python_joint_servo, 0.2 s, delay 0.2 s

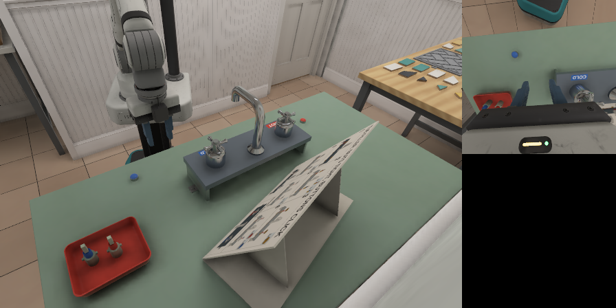R joints -14 20 100 0 60 -11, 558 124 981, 0 0 -100, -42 91 0, 42. Torso joints 421. Camera 1096 201 1414, -72 15 -68, 16 99 5
arm.servo_j([-0.244, 0.348, 1.738, 0.002, 1.050, -0.188])
arm.gripper.move(0.042)
torso.move(0.421)

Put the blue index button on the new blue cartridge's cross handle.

arm.servo_j([-0.100, 0.361, 1.877, -0.003, 0.900, -0.329])
